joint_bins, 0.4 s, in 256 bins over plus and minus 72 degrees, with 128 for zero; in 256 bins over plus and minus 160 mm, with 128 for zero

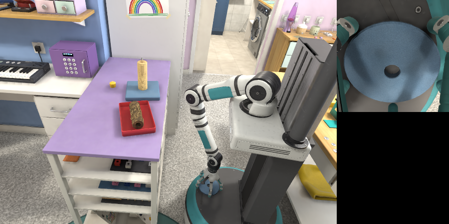R joints 27 112 101 0 -33 56, 172 -56 278, 0 0 -100, 12 -99 0, 144, tips 0 -80 147, 76 -25 147, 47 64 147, -47 65 147, -76 -25 147. Torso joints 593. Base. Camera 308 875 1505, 14 -80 -59, -98 -20 4

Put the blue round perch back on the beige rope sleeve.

127 128 127 128 129 129 232 128 128 128 128 128 128 128 128 128 128 128 128 128 128 128 128 128 128 128
